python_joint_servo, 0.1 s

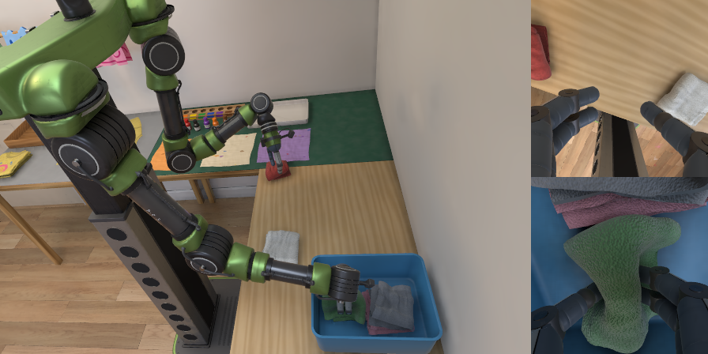R joints 7 17 63 39 -87 79, 558 -213 36, 0 -1 -100, 0 -100 1, 20, tips 0 -18 144, 12 19 146, -12 19 146. L joints 24 -17 129 47 -108 103, 349 242 206, 3 -7 -100, 33 -94 7, 42, tips 0 30 145, 12 -29 147, -12 -29 147. Torso joints 758. Base. Camera 542 -756 1062, -18 73 -66, 98 9 -17
right.servo_j([0.128, 0.304, 1.105, 0.688, -1.524, 1.370])
right.gripper.move(0.020)
right.move_thumb(0.000, -0.018, 0.144)
right.move_index(0.012, 0.019, 0.146)
right.move_middle(-0.012, 0.019, 0.146)
left.servo_j([0.410, -0.291, 2.249, 0.823, -1.889, 1.801])
left.gripper.move(0.042)
left.move_thumb(0.000, 0.030, 0.145)
left.move_index(0.012, -0.029, 0.147)
left.move_middle(-0.012, -0.029, 0.147)
torso.move(0.758)
base.move(0.000, 0.000, 0.000)

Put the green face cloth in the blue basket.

right.servo_j([0.126, 0.303, 1.102, 0.690, -1.521, 1.368])
right.gripper.move(0.005)
right.move_thumb(0.000, -0.011, 0.142)
right.move_index(0.012, 0.012, 0.144)
right.move_middle(-0.012, 0.012, 0.144)
left.move_thumb(0.000, 0.031, 0.145)
